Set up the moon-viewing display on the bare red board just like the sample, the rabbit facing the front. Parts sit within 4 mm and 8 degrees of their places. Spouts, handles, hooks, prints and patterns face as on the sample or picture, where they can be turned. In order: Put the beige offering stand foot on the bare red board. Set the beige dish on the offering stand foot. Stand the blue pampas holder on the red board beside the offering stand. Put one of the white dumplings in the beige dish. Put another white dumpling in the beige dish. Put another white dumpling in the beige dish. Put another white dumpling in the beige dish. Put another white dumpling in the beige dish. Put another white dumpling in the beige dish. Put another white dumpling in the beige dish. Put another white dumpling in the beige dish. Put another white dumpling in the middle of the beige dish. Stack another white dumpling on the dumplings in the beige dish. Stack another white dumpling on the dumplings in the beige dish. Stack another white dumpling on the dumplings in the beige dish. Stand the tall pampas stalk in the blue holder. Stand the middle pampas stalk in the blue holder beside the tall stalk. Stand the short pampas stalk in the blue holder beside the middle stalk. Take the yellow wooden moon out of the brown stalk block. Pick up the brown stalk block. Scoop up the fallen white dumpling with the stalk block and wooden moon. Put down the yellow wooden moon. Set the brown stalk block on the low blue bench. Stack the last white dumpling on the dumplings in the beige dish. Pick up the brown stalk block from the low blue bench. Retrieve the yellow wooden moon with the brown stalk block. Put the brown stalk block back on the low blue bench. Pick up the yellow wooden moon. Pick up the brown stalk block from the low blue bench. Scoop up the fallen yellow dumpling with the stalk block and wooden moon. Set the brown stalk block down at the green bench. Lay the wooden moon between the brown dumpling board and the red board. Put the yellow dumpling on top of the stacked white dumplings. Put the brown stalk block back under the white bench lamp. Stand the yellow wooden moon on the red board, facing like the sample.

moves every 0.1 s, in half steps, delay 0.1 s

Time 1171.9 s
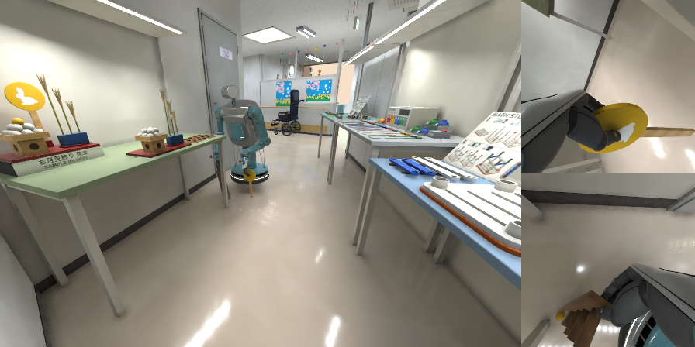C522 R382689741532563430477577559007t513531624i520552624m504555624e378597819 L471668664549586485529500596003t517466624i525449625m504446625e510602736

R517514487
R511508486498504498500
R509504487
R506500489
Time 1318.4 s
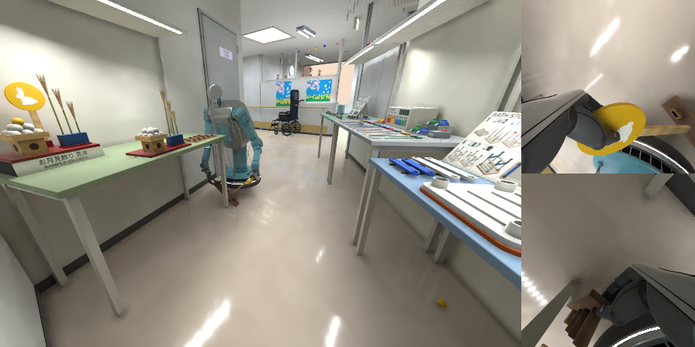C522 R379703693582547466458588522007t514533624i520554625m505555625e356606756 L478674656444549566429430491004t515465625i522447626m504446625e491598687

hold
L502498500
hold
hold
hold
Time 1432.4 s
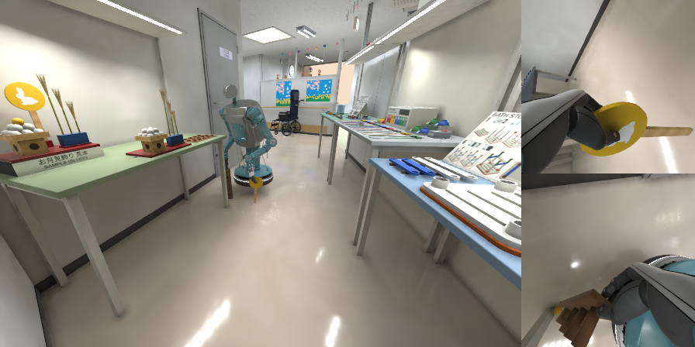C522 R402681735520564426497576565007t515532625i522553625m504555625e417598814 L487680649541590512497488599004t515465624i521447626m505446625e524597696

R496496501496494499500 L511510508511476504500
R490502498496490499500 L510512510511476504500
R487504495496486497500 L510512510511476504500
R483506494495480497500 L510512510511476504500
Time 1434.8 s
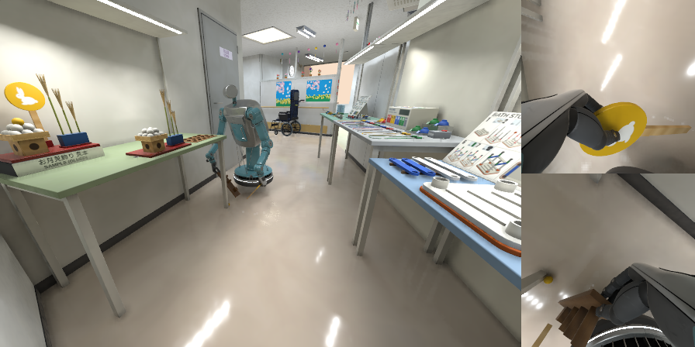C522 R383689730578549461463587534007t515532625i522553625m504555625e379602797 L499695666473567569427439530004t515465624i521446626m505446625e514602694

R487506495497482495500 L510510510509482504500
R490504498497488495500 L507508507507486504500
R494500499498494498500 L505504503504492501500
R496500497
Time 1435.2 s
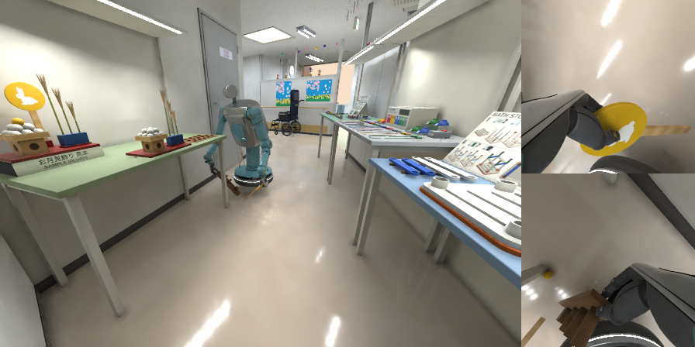C522 R380690729583547469461588527007t515532625i522553625m504555625e376602791 L501697668461562569425435516004t515465624i521446626m505446625e513602692

hold
R500498500498500498500 L500500500500500500500
hold
Ri497480490m501490495
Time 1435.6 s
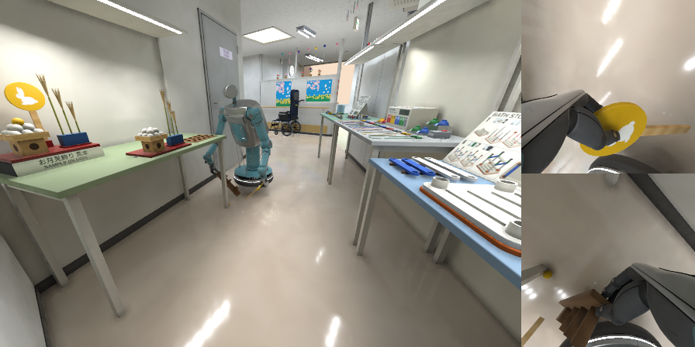C522 R380690729583547470460588526007t515532625i522553625m504555625e376602791 L501698668461561569425435515004t515465624i521446626m505446625e513602692

B507496502
B520489506
B533481510
B543476513
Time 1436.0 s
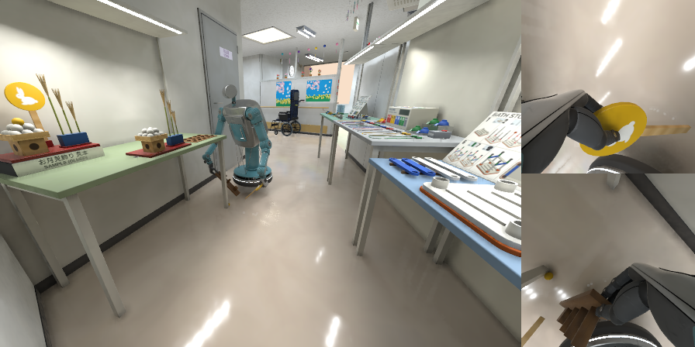C522 R377690727583547471460588526007t515532625i522553625m505555625e371602789 L498698667460561568425435514004t515465624i521446626m505446625e509602691

B548473515
R500500500 B548473515
B543476513
B535481511
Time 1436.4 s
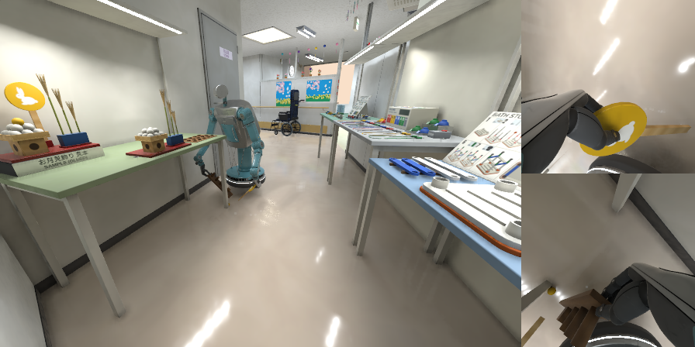C522 R356690716585547474459588524007t515532625i522553625m505555625e349602778 L480698662457561566424435511004t515465624i521446626m505446625e491602686

B523487507
hold
hold
hold
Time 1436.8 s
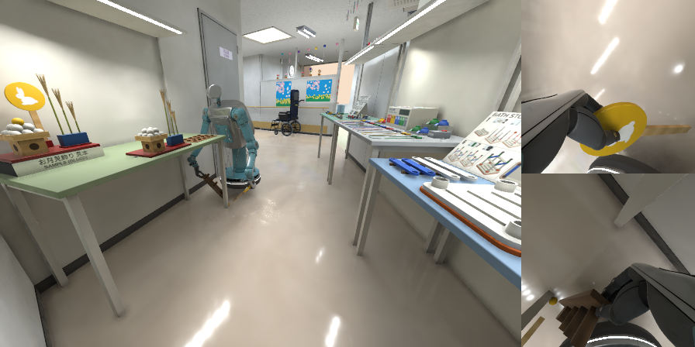C522 R345690710585547476458588523007t515532625i522553625m505555625e336602771 L470698658456561566424436509004t515465624i521446626m505446625e481602683

hold
hold
hold
R500502498 L498504500
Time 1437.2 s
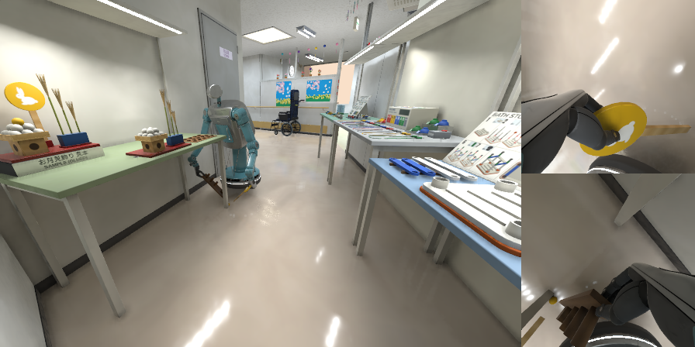C522 R346690711585547476458588523007t515532625i522553625m505555625e337602772 L471698658456561566424435509004t515465624i521446626m505446625e481602683

R503506496 L496508499
R504508493 L492510498
R504510491 L490514498
R504512491 L490516500500500502500
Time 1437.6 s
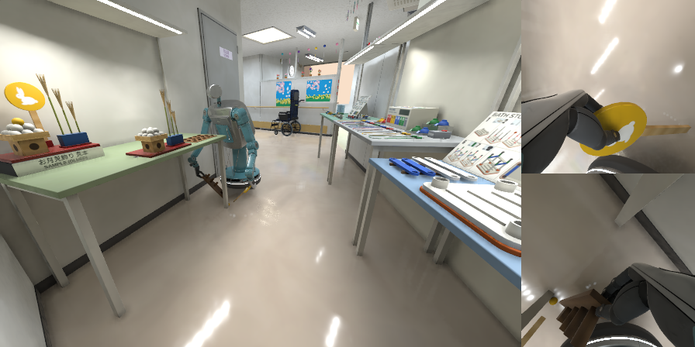C522 R347691710585547476458588523007t515532625i522553625m505555625e338603770 L470699658456561566424435509004t515465624i521446626m505446625e480602682

R506512491498498500500 L490516500
R506512491 L490516498
R506514491 L490516498502500500500
R504514491 L490516498
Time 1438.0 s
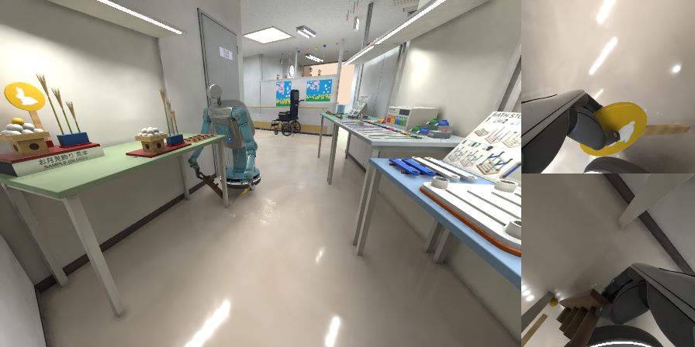C522 R348694708585547477457588523007t515532625i522553625m505555625e339603766 L468702658455561566425435509004t515465624i521446626m505446625e477603679

R504512489498500500500 L490514498
R504512491 L490516498500500502500
R506512491 L490516498
R506512491498500498500 L490516498
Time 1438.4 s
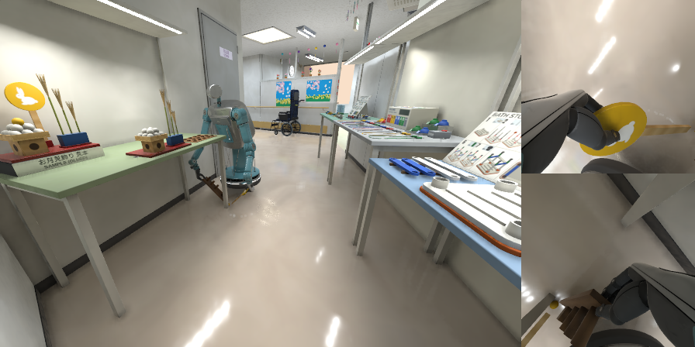C522 R349698706585548477457587522007t515532625i522553625m505555625e340604762 L466706658455560566425434509004t515465624i521446626m505446625e473604675

R506512491 L490516498
R506512489 L490516498500498502500
R504512491498500500500 L490516498
R504510493 L494512499
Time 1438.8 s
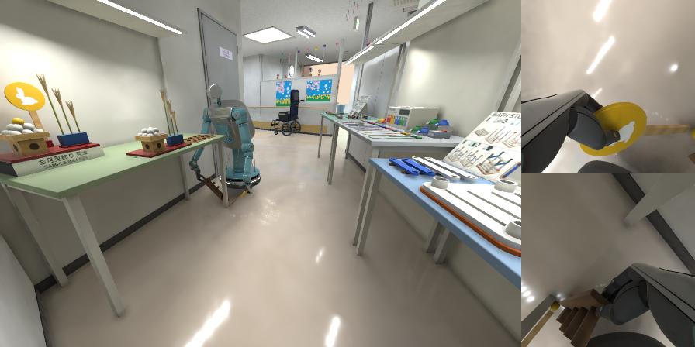C522 R350701704585547476457588522007t515532625i522553625m505555625e341604757 L464709657454560566426433508004t515465624i521446626m505446625e469604670

R503506495 L496508499
R501502496 L498504500
hold
hold
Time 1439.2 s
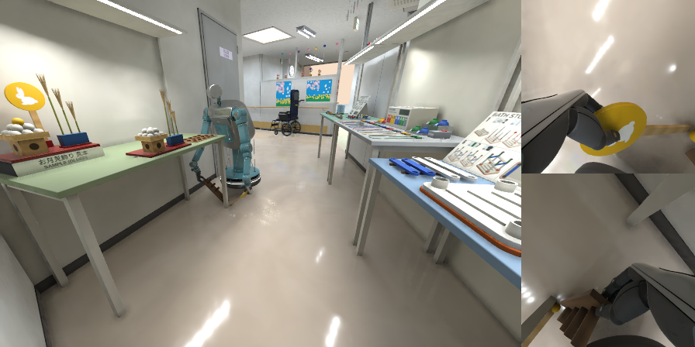C522 R351702702585548476456587521007t515532625i522553625m505555625e342603754 L463711657453559566426433508004t515465624i521446626m505446625e467603667

hold
hold
R502500500 L498500500
R502502500 L496500501
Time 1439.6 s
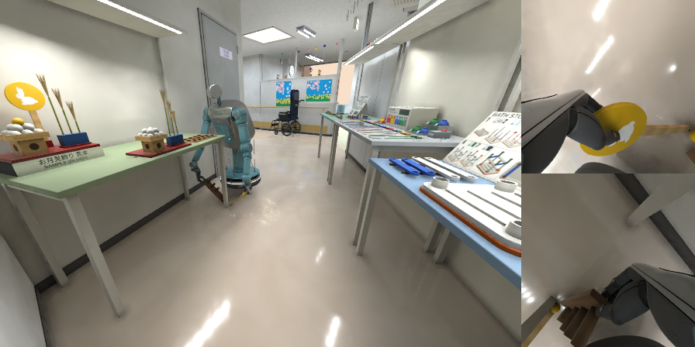C522 R350702702584548476456587521007t515532625i522553625m505555625e341603753 L463711657453560566426433508004t515465624i521446626m505446625e467604667

R502502498 L496500501
R502502498 L496500501502500498500
R504502499499500496500 L496500501
R504502501 L496500501
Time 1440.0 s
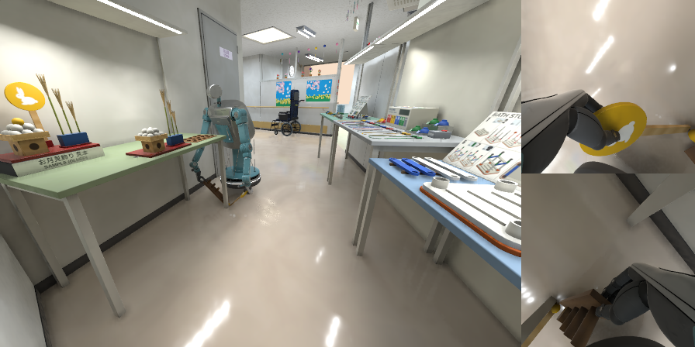C522 R351703702584548476456587521007t515532625i522553625m505555625e342603752 L462711658454559566426434508004t515465624i521446626m505446625e466604666

R504502501 L495500503
R504502499 L495500503
R502502498 L496500501
R502502498t504536482i498480491m500491496 L496500501t499485495m499505498
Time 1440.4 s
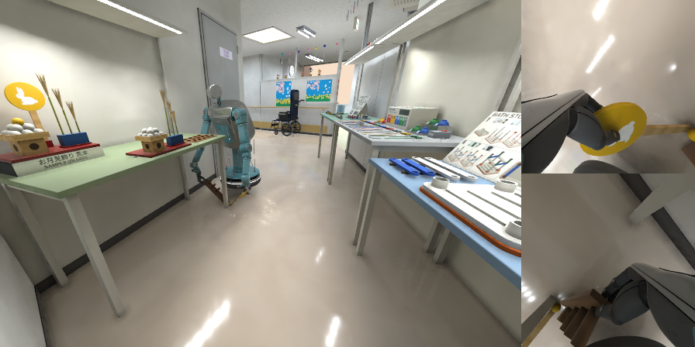C522 R352704702585547476457588521007t515532625i522553625m505555625e342603750 L461712658454559566425434507004t515465624i521446626m505446625e465604667

R502502498 L494500501
R504500499 L493500503
hold
L496500501
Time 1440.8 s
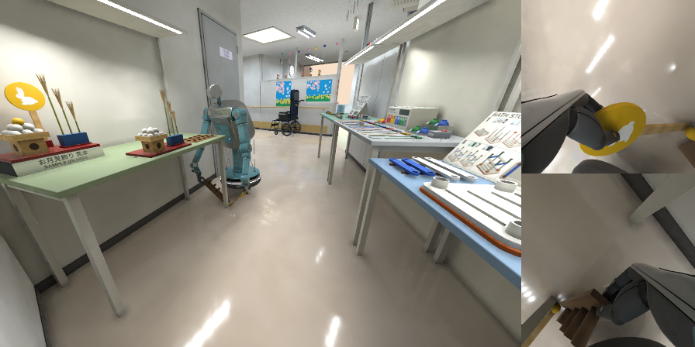C522 R352705701585547476457588521007t514533624i520554626m504555625e342603749 L460712658454559566425434507004t515465624i521446626m503446625e465604667

L496500501
R502498500 L495500503
R504498501 L495500503
L496500501
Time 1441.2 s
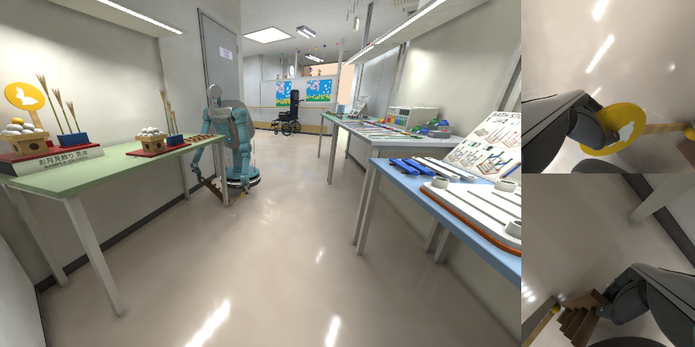C522 R352705701585547476457588521007t514533624i520554626m504555625e343603749 L459712659454559566425434507004t515465624i521447626m503446625e465604668

R502498500 L496500499
L496500501
R502498498 L496500501
L496500501
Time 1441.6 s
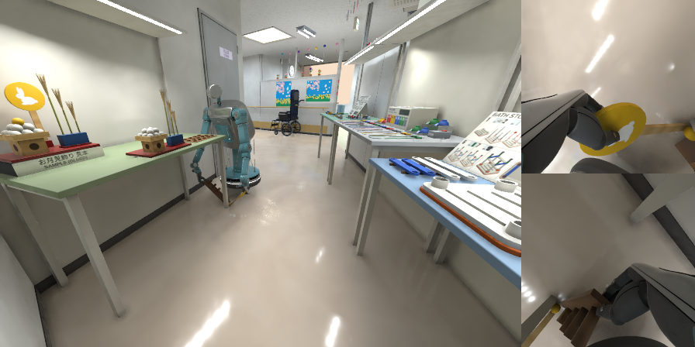C522 R353705702585547476457588521007t514533624i520554626m504555625e343603749 L458712659454559566425434507004t515465624i521446626m503446625e465604668

R502498498 L496500501
L496500501
R502498500 L496500501
R502498500
